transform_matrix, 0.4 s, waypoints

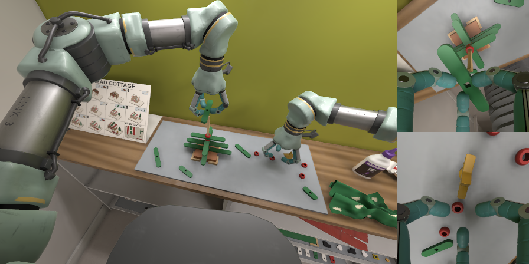R 508 -260 42, 0 0 -100, -95 32 0, 38, tips 0 -27 132, 23 13 132, -23 13 133. L 519 29 233, 1 7 -100, -13 -99 -7, 23, tips 0 21 132, 16 -9 132, -16 -9 132. Base. Camera 106 7 567, 69 7 -72, 11 -99 0
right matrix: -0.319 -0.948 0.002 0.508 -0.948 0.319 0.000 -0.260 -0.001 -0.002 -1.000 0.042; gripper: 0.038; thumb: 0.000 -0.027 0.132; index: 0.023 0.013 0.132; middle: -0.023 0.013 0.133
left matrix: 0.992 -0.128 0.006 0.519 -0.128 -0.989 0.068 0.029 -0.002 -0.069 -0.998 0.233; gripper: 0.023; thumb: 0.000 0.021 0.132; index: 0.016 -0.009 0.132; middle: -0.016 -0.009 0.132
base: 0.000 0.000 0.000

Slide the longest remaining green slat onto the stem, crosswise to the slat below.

right matrix: -0.319 -0.948 0.002 0.508 -0.948 0.319 0.000 -0.260 0.000 -0.002 -1.000 0.042; middle: -0.024 0.014 0.133
left matrix: 0.991 -0.136 0.003 0.521 -0.136 -0.988 0.072 0.023 -0.007 -0.072 -0.997 0.212; gripper: 0.008; thumb: 0.000 0.015 0.129; index: 0.015 -0.003 0.129; middle: -0.015 -0.004 0.129
